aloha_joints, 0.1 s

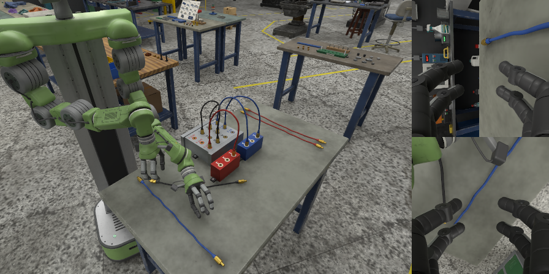R joints -41 15 74 20 42 -128 121, 502 144 175, 12 3 -99, 81 -59 8, 44, tips 18 -30 146, 18 30 147, -18 30 147, -18 -30 147. L joints 11 -21 60 47 41 -25 -26, 689 263 81, 94 -3 -35, -35 -9 -93, 44, tips 19 30 146, 18 -30 146, -18 -30 146, -18 30 146. Torso joints 762. Base. Camera 1186 16 852, -71 36 -60, 46 89 -1
[0.193, -0.358, 1.049, 0.823, 0.724, -0.430, -0.448, 0.35, 0.019, 0.030, 0.146, 0.018, -0.030, 0.146, -0.018, -0.030, 0.146, -0.018, 0.030, 0.146, -0.709, 0.258, 1.297, 0.350, 0.741, -2.239, 2.117, 0.35, 0.018, -0.030, 0.146, 0.018, 0.030, 0.147, -0.018, 0.030, 0.147, -0.018, -0.030, 0.147, 0.762, 0.000, 0.000, 0.000]

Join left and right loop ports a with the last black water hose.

[0.311, -0.209, 1.099, 0.664, 0.710, -0.797, -0.387, 0.35, 0.019, 0.030, 0.147, 0.018, -0.030, 0.146, -0.018, -0.030, 0.146, -0.018, 0.030, 0.146, -0.732, 0.195, 1.281, 0.402, 0.769, -2.251, 2.181, 0.36, 0.018, -0.031, 0.146, 0.018, 0.031, 0.146, -0.018, 0.030, 0.147, -0.018, -0.031, 0.146, 0.769, 0.000, 0.000, 0.000]
